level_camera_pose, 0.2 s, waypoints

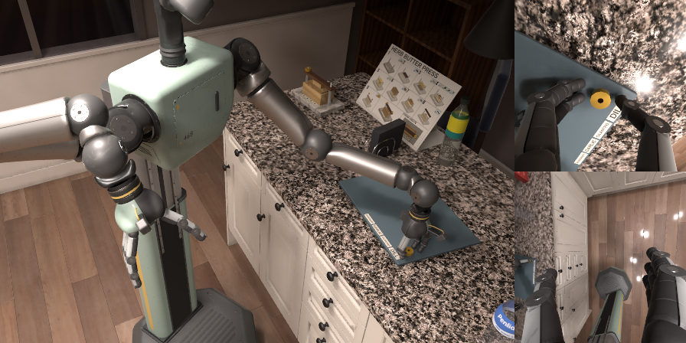R -169 736 641, 39 90 -18, -83 26 -49, 126, tips 0 -75 145, 23 74 147, 0 74 147, -23 74 147. L 490 1157 1035, 1 100 -1, -74 0 -67, 44, tips 0 32 145, 23 -30 147, 0 -30 147, -23 -102 129. Base. Camera 1187, 1 63 77, 100 -1 0
R458684410539590482417526451126t500500500i500500500m500500500r500500500 L622789509501600499426500433044t500500500i500500500m500500500r500500500 B500500500

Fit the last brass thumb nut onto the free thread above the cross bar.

R458684410539590481417526451126 L622789508501600499426500433035t500494500i500505500m500505500
